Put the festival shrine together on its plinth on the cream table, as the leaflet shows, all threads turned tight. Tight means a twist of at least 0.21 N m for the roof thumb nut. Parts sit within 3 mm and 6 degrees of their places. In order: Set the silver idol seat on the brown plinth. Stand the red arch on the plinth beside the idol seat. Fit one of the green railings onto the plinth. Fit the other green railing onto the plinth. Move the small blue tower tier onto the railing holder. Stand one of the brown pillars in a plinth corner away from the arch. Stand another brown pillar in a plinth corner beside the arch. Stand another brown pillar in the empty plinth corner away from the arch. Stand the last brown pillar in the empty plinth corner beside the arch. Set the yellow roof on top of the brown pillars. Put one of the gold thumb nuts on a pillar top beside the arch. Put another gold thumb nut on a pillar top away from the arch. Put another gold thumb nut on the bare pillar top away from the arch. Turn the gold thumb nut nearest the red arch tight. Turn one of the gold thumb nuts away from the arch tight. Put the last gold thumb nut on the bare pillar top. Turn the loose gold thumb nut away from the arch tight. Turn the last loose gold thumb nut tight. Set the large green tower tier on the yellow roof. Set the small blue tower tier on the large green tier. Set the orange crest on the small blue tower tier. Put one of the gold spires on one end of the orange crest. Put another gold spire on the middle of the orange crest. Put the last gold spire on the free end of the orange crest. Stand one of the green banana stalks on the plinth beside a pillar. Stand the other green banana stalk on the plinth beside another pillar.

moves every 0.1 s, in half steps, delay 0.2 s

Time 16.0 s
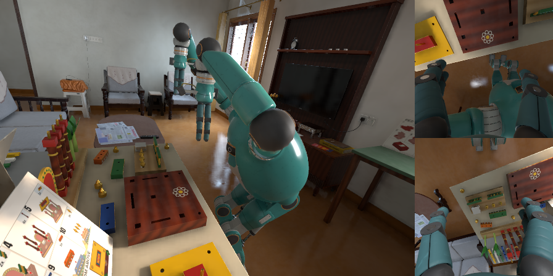C522 R473537479500600500510500400126t500425646i512574647m488574647e493514542 L502554402500600500489500599126t500575645i512426647m488426647e539532348

hold
R500496500 L500496500
R502486500e506484501 L502486500e506484501
R504470501e508468501 L502472500e508468501
R504458501500500502500e510456500 L502460500500500502500e508458501
R502450500e509454495 L502450500e504456503
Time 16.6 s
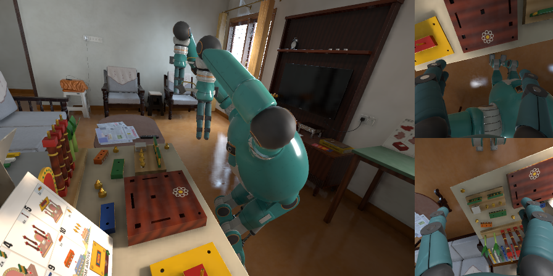C522 R473534480500600500510500400126t500425646i512574647m488574647e494511542 L502550402499600500489500599126t500575645i512426647m488426647e540528349

R500442500e510452491 L502442500e501452506
R502444498e511452494 L500446500e503452505
R502454500500500502500e511454498 L500454500e506456503
R502458500e508458499 L502456500500500502500e504460503
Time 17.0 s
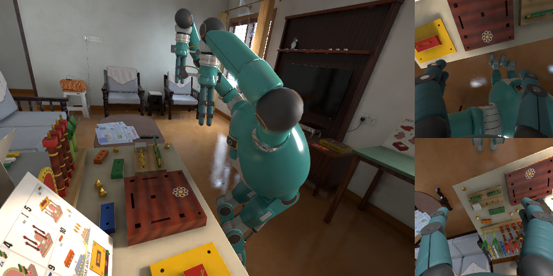C522 R474522479500600500510500400126t500425646i512574647m488574647e496500540 L502539402499600500489500599126t500575645i512426647m488426647e540518350

R502456500e509456497 L502456500e504458501
R502454500e511454498 L502456500e506456501
R502454500e513454496 L502454500e508454503
R502456500e513456496 L502456500e508456503
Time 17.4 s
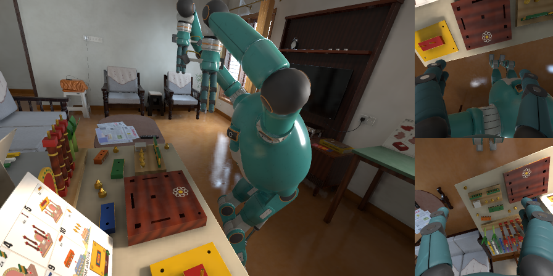C522 R474511480499600500510500400126t500425646i512574647m488574647e498491540 L503527402498600500489500599126t500575645i512426647m488426647e541509350

R500458500500500502500e513456496 L502458500500500502500e508458503
R500458500e515458496 L500460500e508460503
R500464500e515462494 L498464500e507462505
R498468500500500498500e516464490 L498466500500500498500e507464507
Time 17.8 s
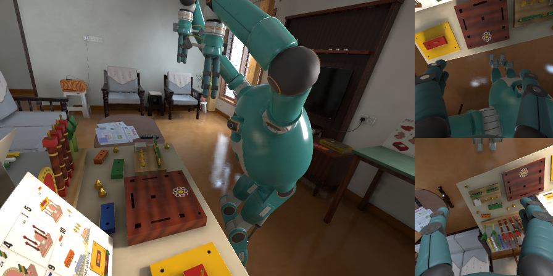C522 R475502480498600500510500400126t500425646i512574647m488574647e501481539 L503519402497600499489500599126t500575645i512426647m488426647e543499351

R494476499e518468491 L496474499e509464506
R490490498500500498500e517474493 L494488499500500498500e513470504
R490504498500500498500 L492502499500500498500
R492512501 L494510499
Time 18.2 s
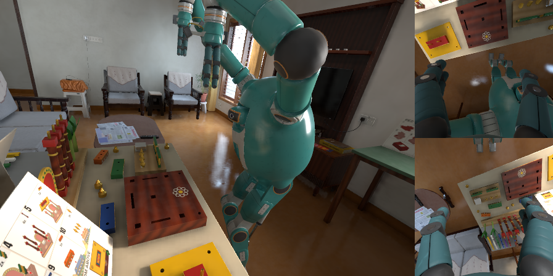C522 R474497479499600500510500400126t500425646i512574647m488574647e505474537 L502514402499600500489500599126t500575645i512426647m488426647e546491352

hold
hold
R506492499500500500500
L504496501500500500500 B501501500
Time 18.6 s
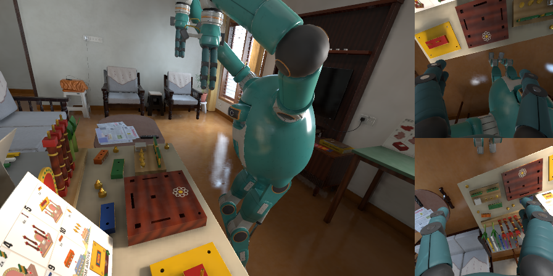C522 R472499480500600500510500400126t500425646i512574647m488574647e505475537 L502515402499600500489500599126t500575645i512426647m488426647e545492352

L500498500 B507505498
B518512494
B530520490
B539526487
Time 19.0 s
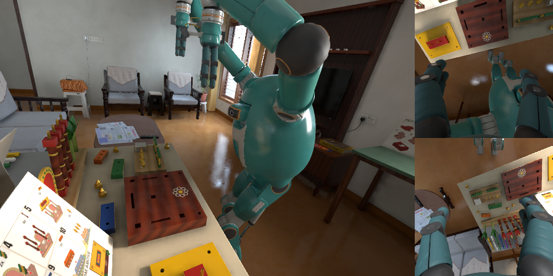C522 R471498479500600500509500400126t500425646i512574647m488574647e502475535 L499514401499600499490501600126t500575645i512426647m488426647e541492350

B544530485
B545531485
B542528486
B534522488
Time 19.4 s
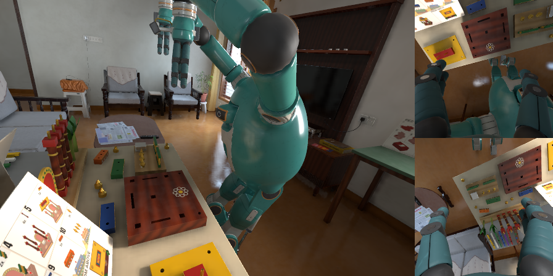C522 R451499467501600500504500400126t500425646i512574647m488574647e488475524 L475515388500600500495500600126t500575645i512426647m488426647e519492338

B524516492
B512508496
hold
R509496506
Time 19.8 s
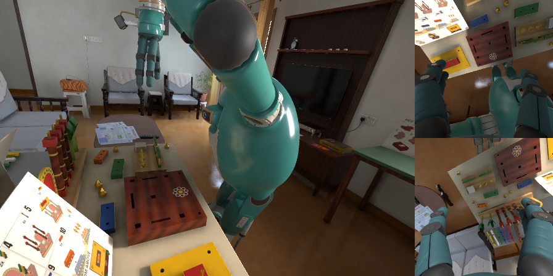C522 R442499463501600501502501400126t500425646i512574647m488574647e479475518 L465515383500600500497500600126t500575645i512426647m488426647e505492331

hold
hold
hold
hold
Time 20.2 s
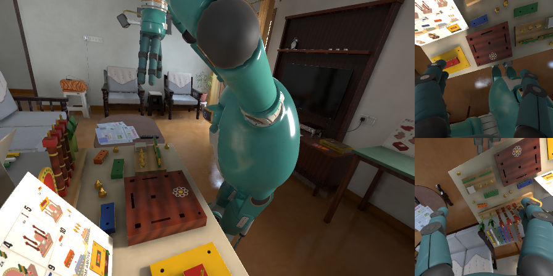C522 R443499464501600500502500400126t500425646i512574647m488574647e479475518 L466515384500600500497500600126t500575645i512426647m488426647e506492332

hold
hold
hold
hold
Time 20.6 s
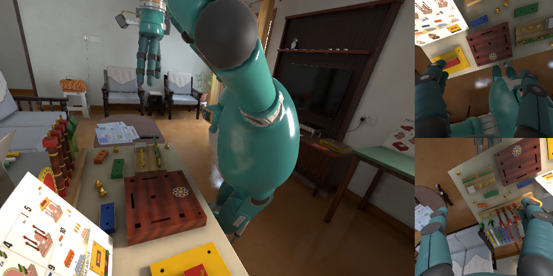C522 R443498464501600500502500400126t500425646i512574647m488574647e479475518 L466515384499600500497500600126t500575645i512426647m488426647e506492331

R498500500
R496500499499500504500
R492500497499500508500
R487502496498502512500
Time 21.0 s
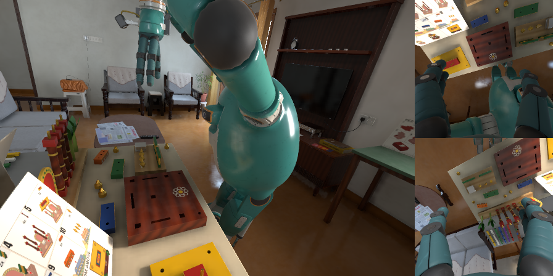C522 R442499463500600500502500400126t500425646i512574647m488574647e479475518 L466515384500600500497500600126t500575645i512426647m488426647e506492331

R479502493497502516500
R471502491497500520500
R465500490496498524500e509492510
R459498489495498530500e512490514
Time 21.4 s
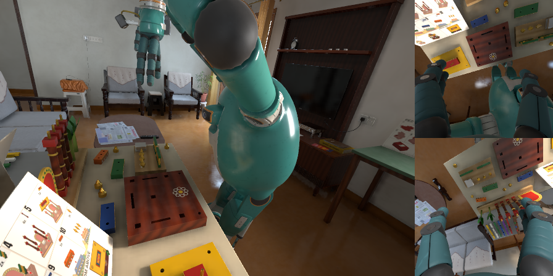C522 R438499462488599499501499400126t500425646i512574647m488574647e479475519 L466515384499600500497500600126t500575645i512426647m488426647e506492331

R455494489494498536500e510490516
R452492486494496538500e509494518
R450486484493492541500e509494520
R448476481495488546500e511492520
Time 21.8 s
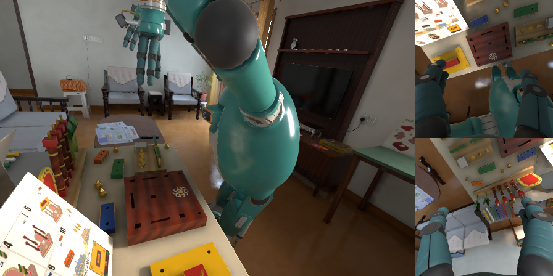C522 R428498459465593494504496400126t500425646i512574647m488574647e481473522 L466515384500600500497500600126t500575645i512426647m488426647e506492331

R451472478496484548500e511494520
R454468474496480550500e510496524
R456470471498476552500e512498528
R463474468500470553500e514494527
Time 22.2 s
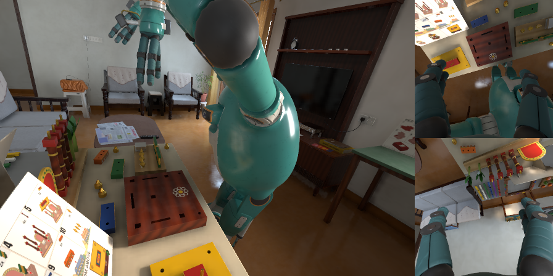C522 R415491453433573484520496402126t500425646i512574647m488574647e483472526 L466515384499600500497500600126t500575645i512426647m488426647e506492331

R469494467504466549500e507506534
R475518468509460546500e500514535
R481550468514456541500e494522536
R487572467514452537500e486534538
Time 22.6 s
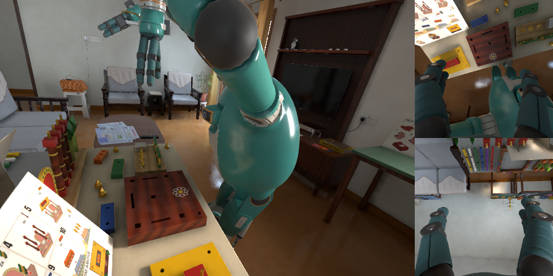C522 R409489446419549469541509409126t500425646i512574647m488574647e485472533 L466514384499600500497500600126t500575645i512426647m488426647e506491331

R501548458510448538500e488530535
R513524447506444539500e486530526
R522484441501444543500e489524516 Le496502499
R532454438499442546500e494514509
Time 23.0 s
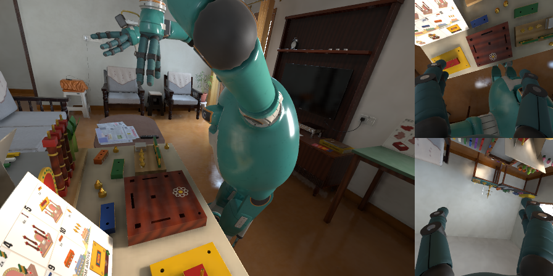C522 R408500437424530442565531431126t500425646i512574647m488574647e482479539 L466515384500600500497500600126t500575645i512426647m488426647e505492331

R542446442500442547500e497508506
R551464450507442546500e490514500
R557482461513444543500
R563500474522444542500
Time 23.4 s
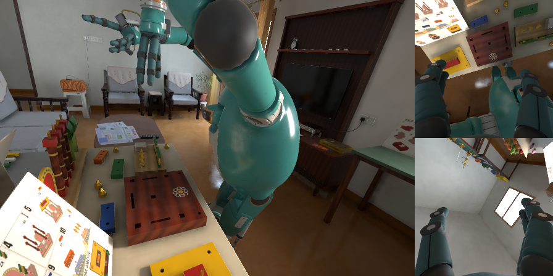C522 R417490424449509414573557462126t500425646i512574647m488574647e481481540 L466515384499600500497500600126t500575645i512426647m488426647e505492331

R563522486528446539500
R559542499533448536500e493512503
R553560513537452532500e491516505
R538576530544458529500e491514503
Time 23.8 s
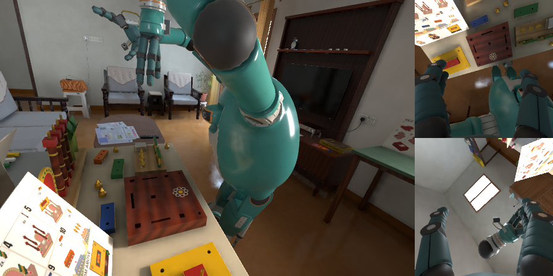C522 R433496420487520403557581509126t500425646i512574647m488574647e480483541 L466514384499600500497500600126t500575645i512426647m488426647e505492331

R525582543548462526500e494510501
R515586555551466523500e494506497
R505588566554472519500e494508499
R496584576554476517500e494508499
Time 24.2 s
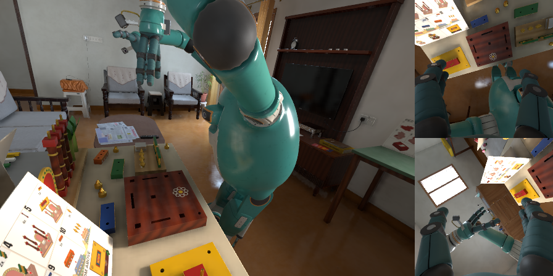C522 R438512429504548413536581546126t500425646i512574647m488574647e479485541 L466515384499600500497500600126t500575645i512426647m488426647e505492331

R486578585552482515500e494508499
R481568590553486513500e496506499
R477558591553490511500e496504497
R475550589549494508500e494506497
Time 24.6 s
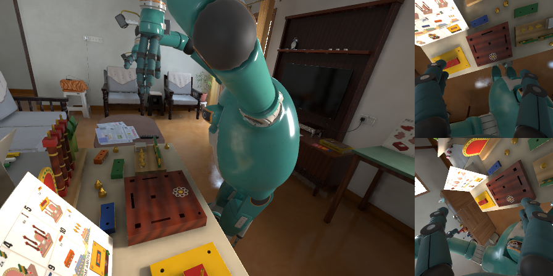C522 R436530447507579439519559578126t500425646i512574647m488574647e478487542 L466514384499600500497500600126t500575645i512426647m488426647e505492331

R476540587545496507500e496504497
R476530585543498507500e498502498
R479522578539500506500e498502498
R482518572536502504500e496506499
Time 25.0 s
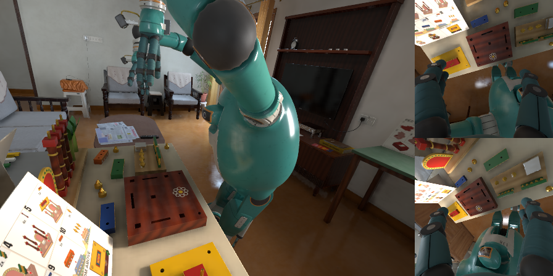C522 R431539467504595469513531594126t500425646i512574647m488574647e477488542 L466514384499600500497500600126t500575645i512426647m488426647e506492331

R484508560530502503500e498504500
R485506552526504502500e498502498
R489504543522504504500e498500498
R493502533516502503500e498502500
